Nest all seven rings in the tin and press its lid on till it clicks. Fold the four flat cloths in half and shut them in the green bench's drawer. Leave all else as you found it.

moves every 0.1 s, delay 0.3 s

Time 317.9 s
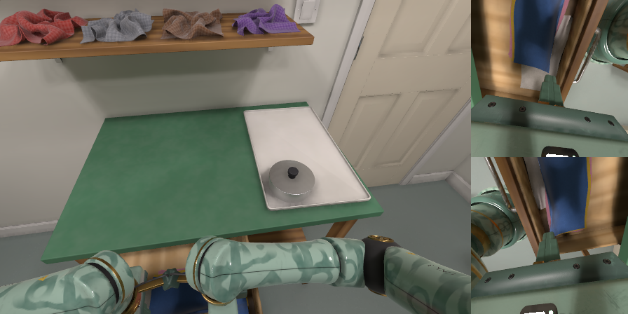C545 R490637278500600500484500599000e561599285 L450639271500600500516500401000e381582250 E492545

L503514476
L502518490
L501520499
L500519502
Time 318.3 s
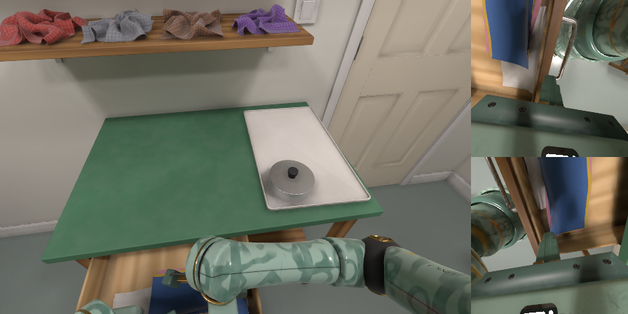C545 R490637278500600500484500599000e561599285 L452642255500600501516501401000e381586242 E492545

L500512501
hold
hold
hold
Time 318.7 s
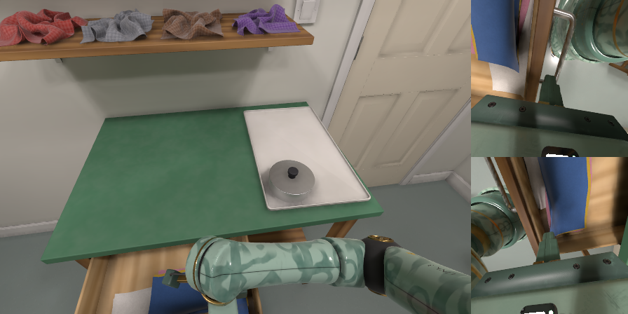C545 R490637278500600500484500599000e561599285 L452650252500600500516500401000e382588239 E492545

hold
L499499503
L499500505501500500500
L499500506
L499500506502500500500
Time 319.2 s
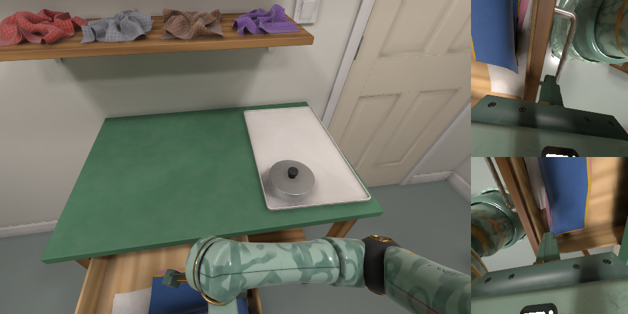C545 R490637278500600500484500599000e561599285 L452651253500600500516500401000e382589239 E492545

L499500509503500500500
L498500513504500501500
L497500518506500501500
L497500521507500501500
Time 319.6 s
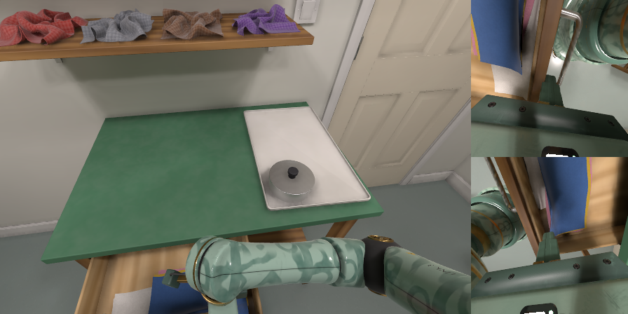C545 R490637278500600500484500599000e561599285 L452651255500600502516502401000e382588239 E492545

L496500522508499502500
L496501525510499502500
L496501526511500502500
L496501526510500502500
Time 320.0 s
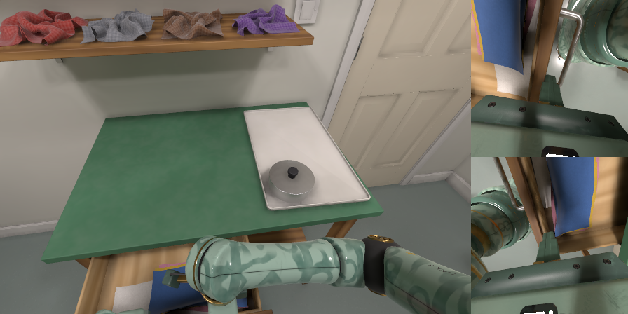C545 R490637278500600500484500599000e561599285 L451651260499600508515508401000e382588240 E492545

L496501526510500502500
L496501526511499502500
L496501526511499502500
L496500525510500501500
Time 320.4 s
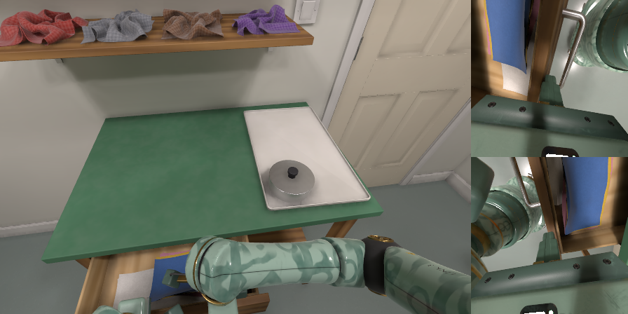C545 R490637278500600500484500599000e561599285 L450652267497598518515518403000e382588241 E492545

L496500526510500502500
L496500526511500502500
L496500525511500502500
L496500525510499502500
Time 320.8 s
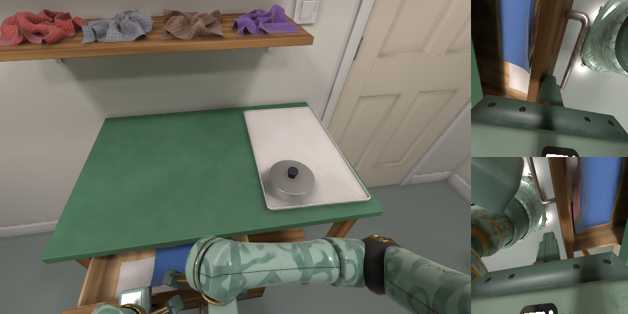C545 R490637278500600500484500599000e561599285 L448652276496595532515532406000e382588241 E492545

L496500526511499502500
L496500526511500502500
L496500525512500502500
L496500525512500502500
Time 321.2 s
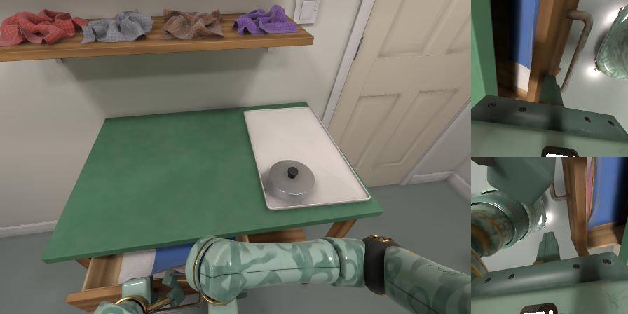C545 R490637278500600500484500599000e561599285 L447652285493590544514544411000e383589241 E492545

L496500525511500502500
L496500525511499502500
L496499525511499502500
L496499524511500502500
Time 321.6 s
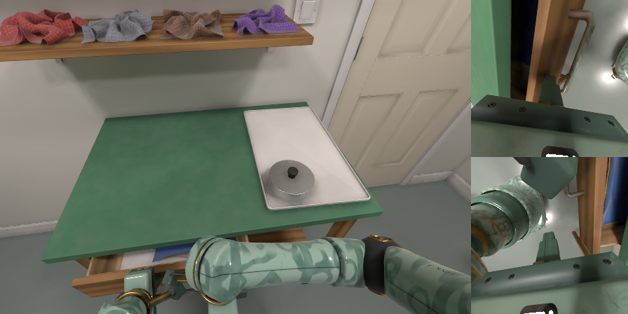C545 R490637278500600500484500599000e561599285 L446653293491582557513558419000e384590242 E492545

L496499521509500501500
L497499516506500501500
L497499514505500501500
L497499514505500501500
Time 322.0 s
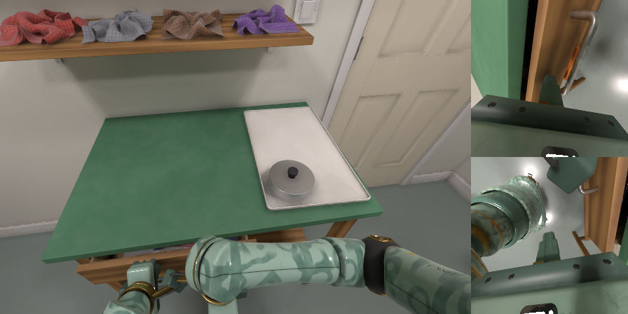C545 R490637278500600500484500599000e561599285 L445653300490574566512567427000e385591242 E492545

L497499514505499501500
L497499513504499501500
L498499511e501498506
hold
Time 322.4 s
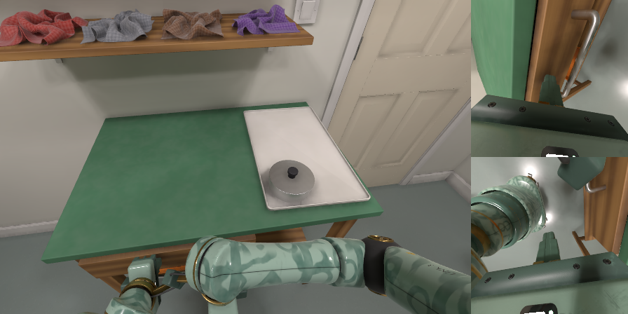C545 R490637278500600500484500599000e561599285 L444653305489569571511572432000e386591243 E492545

hold
hold
L498499508
L498499510
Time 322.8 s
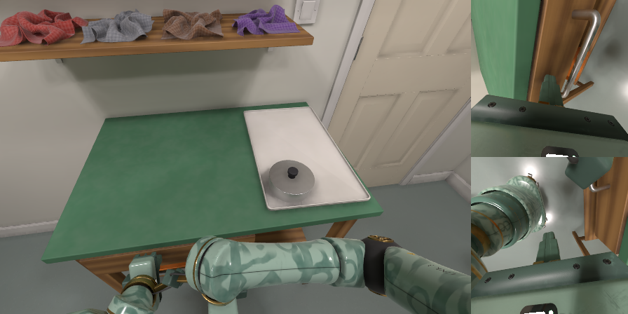C545 R490637278500600500484500599000e561599285 L444653306489568573511573433000e386591244 E492545

L497499511
L498499511
hold
L498499507
hold
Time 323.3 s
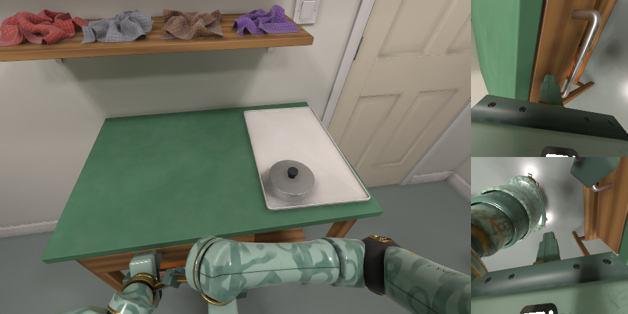C545 R490637278500600500484500599000e561599285 L443653307489568573511573433000e386591245 E492545

hold
L498499508
L498499510
hold
hold
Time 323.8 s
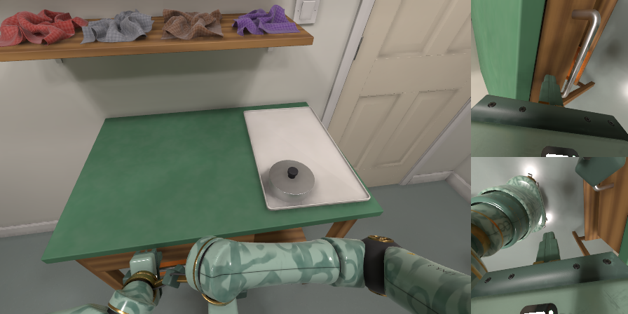C545 R490637278500600500484500599000e561599285 L443653308489568573511573433000e386591245 E492545

hold
L498499508
L498499509
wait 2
R501500501500500500511 L499496497500500500500
R503499501500500500528 L501493485497500500500
R506498501 L503493476492500499500
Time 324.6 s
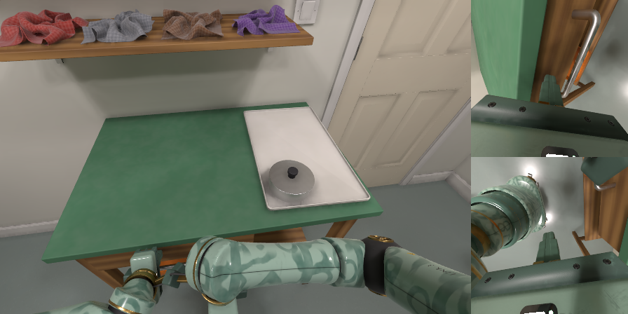C545 R490637278500600500484500599000e561599285 L443653309489568572511573433000e386590246 E492545

R508498501500500500516 L503493476489500498500e494495498
R509498502 L502493478487500498500e493493501
R509498502500500500516 L502493479486500498500
R509499502 L502492479486500498500
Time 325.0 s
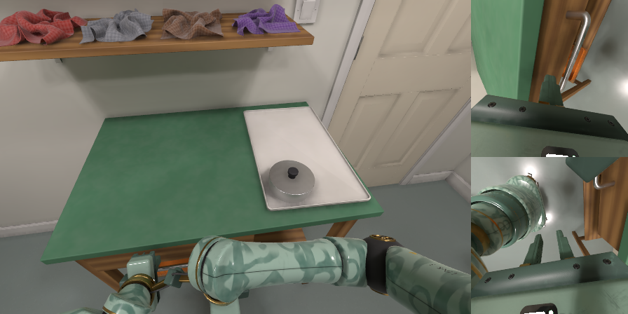C545 R492637278500600500484500599028e563599285 L444651303489572568511569429000e385590243 E492545

R509498502500500500513 L502492478486500498528
R512498503 L502492479486500498500
R514498503500500499512 L502493479485500498540
R515499503 L502493479485500498527
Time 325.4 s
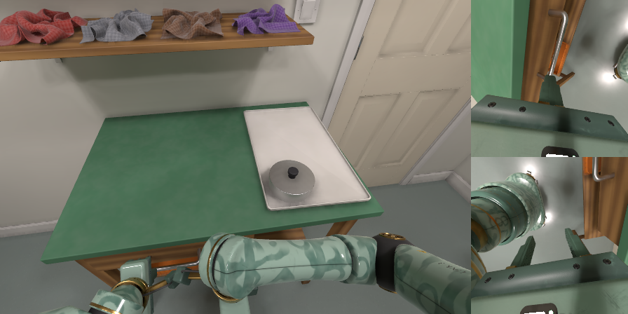C545 R495636279500600500484500599060e566598285 L445648294492585553513553417000e382587243 E492545

R515499503500500500513e516499496 L502493479485500498537
R516498503e516499495 L502493479485500498500
R516498503500500500512e516498496 L503492479485500498528
R516498504 L503492479485500498500
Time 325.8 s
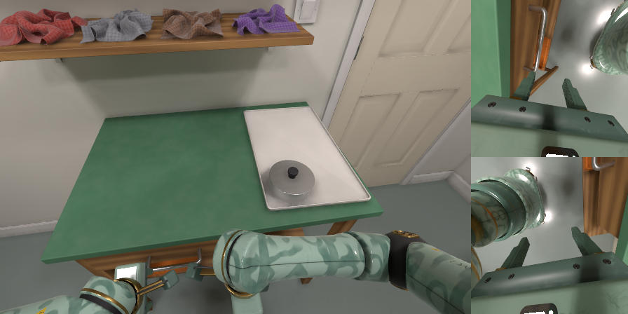C545 R501636280500600500484500599085e572597286 L446644285495594533515534407055e380585244 E492545

R514498504 L502492481486500498500
R509499502 L501495488491500499500
hold
L500500499499500500500
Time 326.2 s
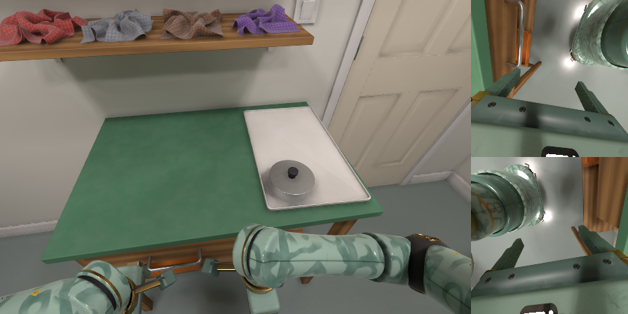C545 R508635282500600500484500599110e579596284 L447641276498599512516512402110e380582246 E492545

hold
hold
hold
hold
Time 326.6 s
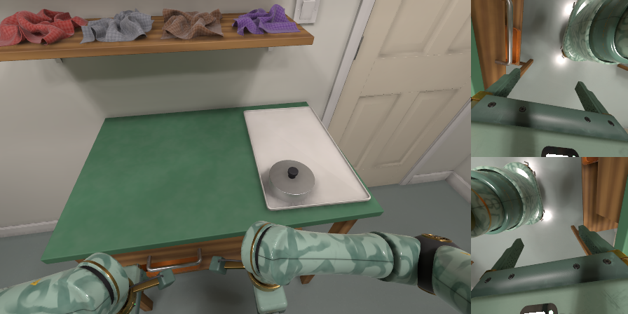C545 R510635283500600500484500599110e582595284 L447640273499600504516504401110e379581247 E492545

hold
hold
hold
hold
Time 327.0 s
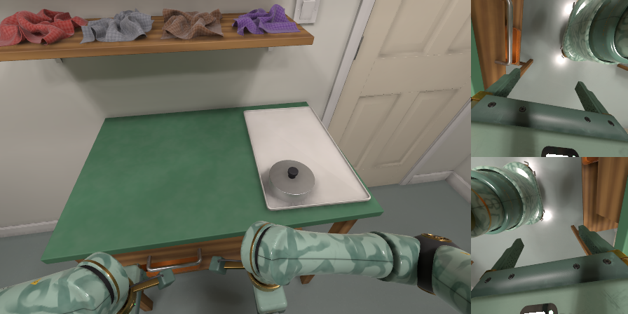C545 R510635283500600500484500599110e581595284 L447640273499600504516504401110e379581247 E492545

hold
hold
hold
hold
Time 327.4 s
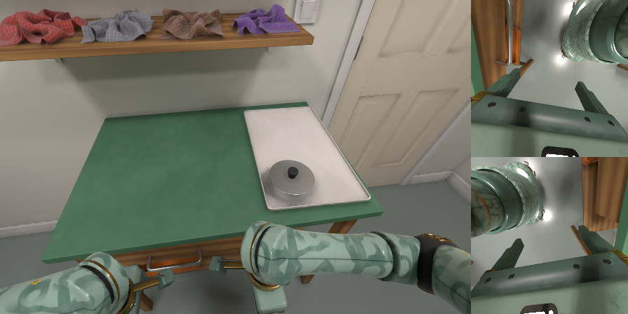C545 R510635283500600500484500599110e581595284 L447640273499600504516504401110e379581247 E492545

done
